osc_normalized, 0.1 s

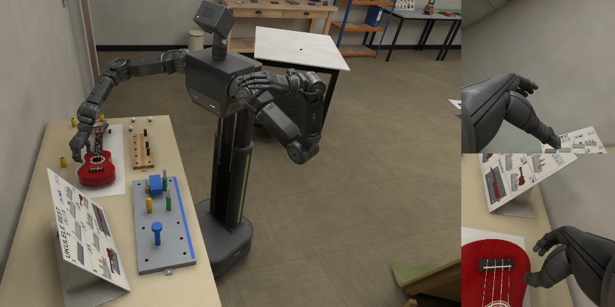R 602 -234 954, -1 1 -100, 92 40 0, 38, tips 12 14 104, 19 64 106, 5 65 105, -8 34 55, -18 33 50. L 312 382 1432, 56 -64 -53, -66 4 -75, 81, tips 13 10 103, 18 -89 104, 3 -90 105, -11 -90 102, -24 -88 86. Base. Camera 1039 948 1844, -62 -52 -58, -69 72 9

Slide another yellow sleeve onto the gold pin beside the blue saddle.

[0.031, -0.139, -0.024, 0.000, -0.004, -0.063, 0.04, 0.000, 0.000, 0.000, 0.000, 0.000, 0.000, 0.000, 0.000, 0.000, 0.000, 0.000, 0.000, 0.000, 0.000, 0.000, 0.000, 0.000, 0.000, 0.000, 0.000, 0.000, -1.00, 0.000, 0.000, 0.000, 0.000, 0.000, 0.000, 0.000, 0.000, 0.000, 0.000, 0.000, 0.000, 0.000, 0.000, 0.000, 0.000, 0.000, 0.000]
